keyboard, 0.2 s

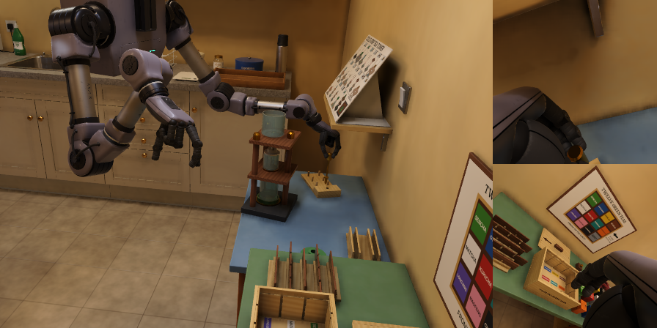R -142 377 871, -5 95 -30, 90 -8 -43, 90, tips 15 -5 124, 25 99 125, 5 99 125, -11 40 66, -27 38 59. L 356 616 1521, 5 96 -29, -99 1 -15, 10, tips 15 -35 124, 22 -60 125, 5 -60 125, -12 -42 57, -27 -39 52. Base. Camera 792, 2 40 91, 100 -5 0

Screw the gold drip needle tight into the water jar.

L> a29 r14 q1 j1 x10
